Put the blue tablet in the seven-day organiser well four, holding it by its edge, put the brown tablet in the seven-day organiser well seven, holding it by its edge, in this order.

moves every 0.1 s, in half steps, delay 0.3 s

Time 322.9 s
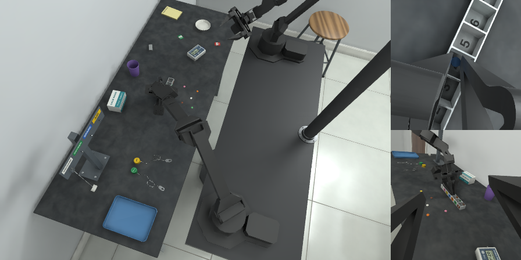C563 R545709486418509444446461574066 L477765437505585552600499491009

L498416515510500506500
L497386513518500505500
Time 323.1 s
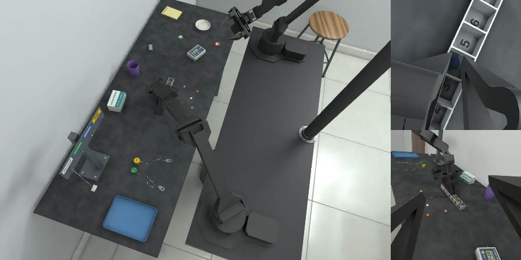C563 R545709486418509444446461574066 L477765437505585552600499491012

L495366505528502505500
L492364502533500506500
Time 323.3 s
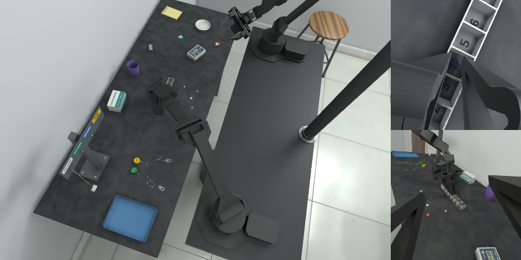C563 R545709486418509444446461574066 L478765437506585552600499491012

L486384502
L486410504520496505500
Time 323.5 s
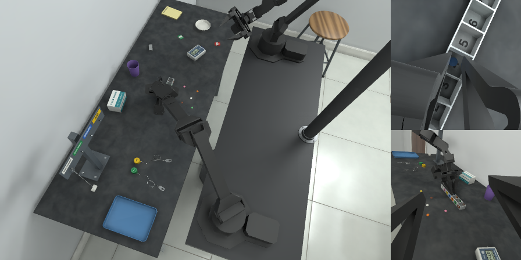C563 R545709486418509444446461574066 L478763436506585553600499491012

hold
hold
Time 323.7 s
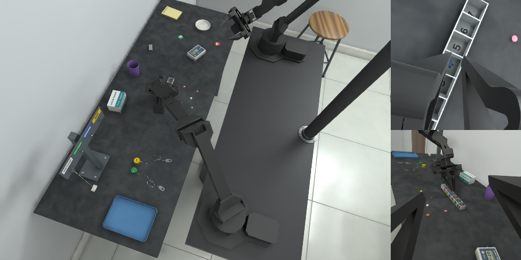C563 R545709486418509444446461574066 L478757436507581558599499490012

R476502480501500496460 L495416495512500505540
R452514455505498486460 L497400480514500505540
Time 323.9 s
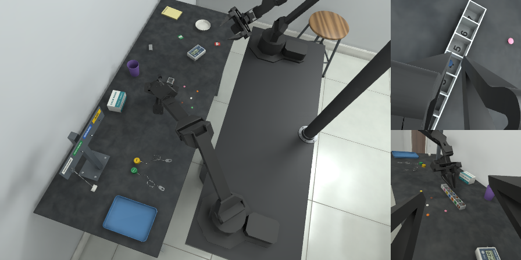C563 R545709486418509444446461574066 L478756435506580560600499491012

R428530426508492477465 L499382452516498506540
R416544407511488470500 L499372430521498507515
